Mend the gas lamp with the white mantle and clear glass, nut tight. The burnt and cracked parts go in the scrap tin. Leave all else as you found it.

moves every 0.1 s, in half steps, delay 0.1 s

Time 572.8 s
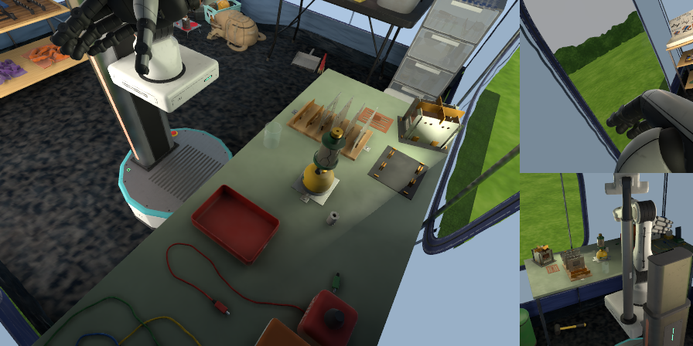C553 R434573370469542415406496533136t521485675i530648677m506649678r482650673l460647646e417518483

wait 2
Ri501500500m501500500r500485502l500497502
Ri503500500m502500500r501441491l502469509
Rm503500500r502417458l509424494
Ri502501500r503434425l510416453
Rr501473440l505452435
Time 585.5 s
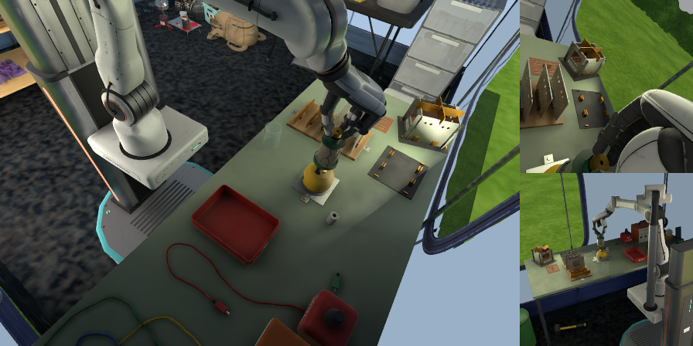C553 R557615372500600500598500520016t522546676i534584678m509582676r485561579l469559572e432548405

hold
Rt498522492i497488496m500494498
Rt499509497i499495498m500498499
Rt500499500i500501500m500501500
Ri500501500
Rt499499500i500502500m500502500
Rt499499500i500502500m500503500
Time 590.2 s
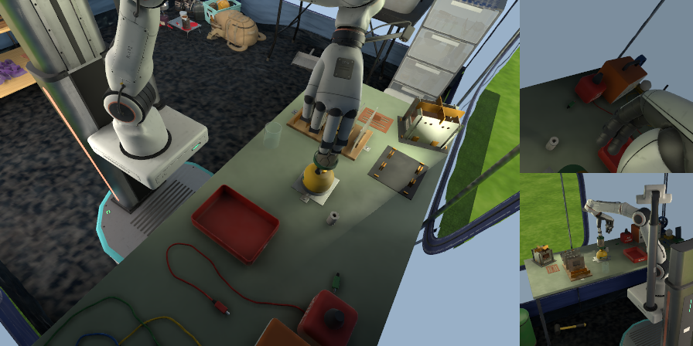C553 R549614363501600500468500405059t515522677i534602678m509602678r486557594l470555584e453555409

R517500478500536503500t507511500
R528500493500530503500t510506500
R532500507500524500500t514500501
R525504524502514501500t509495501
R515502534502506501500t505492502
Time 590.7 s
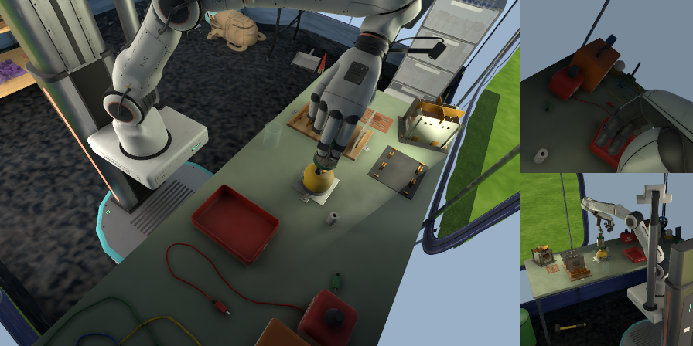C553 R554614361500600499443500418042t523538675i534602678m509602678r486557594l470555584e468564406

R501498536t500492501
R486498535t497493501
R472498524t494495501
R463498512t492498500
R461498496t492502499
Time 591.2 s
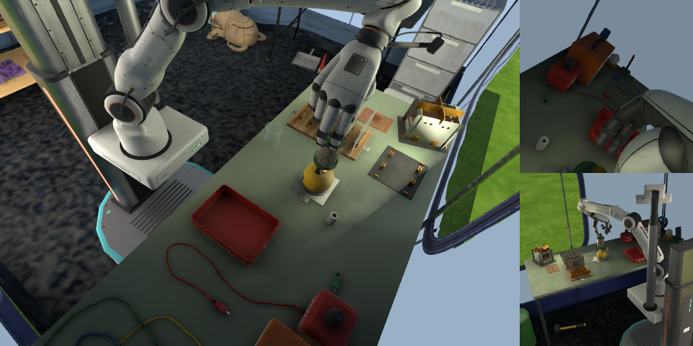C553 R552614369500600499441499419056t526525678i534602678m509602678r486557594l470555584e464561409

R466498479t494506499
R476498479t497508499
Rt501508499
Rt503507499
Rt503505500
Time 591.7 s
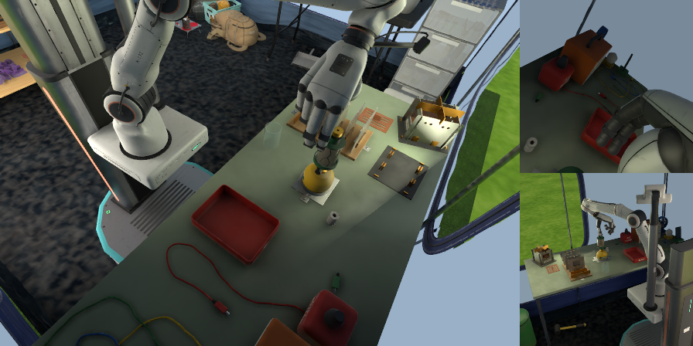C553 R547614367500600500442500419051t517530676i534602678m509602678r486557594l470555584e460558409

R498498496t504504500
R498498483t505502500
R498498469
R508500466t506500501
R520500470t507499501
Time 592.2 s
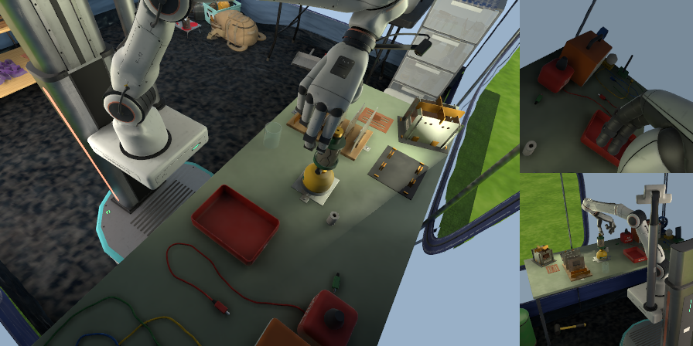C553 R547614363500600500442500419046t518535676i534602678m509602678r486557594l470555584e461559407

R530500483t507496501
R536500499t505494501
R531500516t502494501
R521500528t500494501
R505498534t498494500
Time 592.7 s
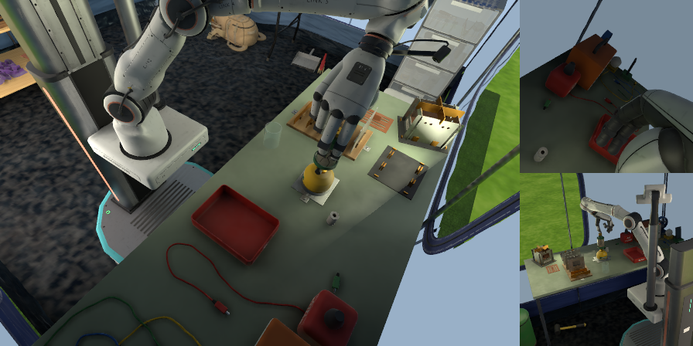C553 R555614363500600500441499419049t526531677i534602678m509602678r486557594l470555584e470565406

R492496534t497496500
R477496528t495498500
R467498518t494500500
R463498502t494503499
R462496487t495506499
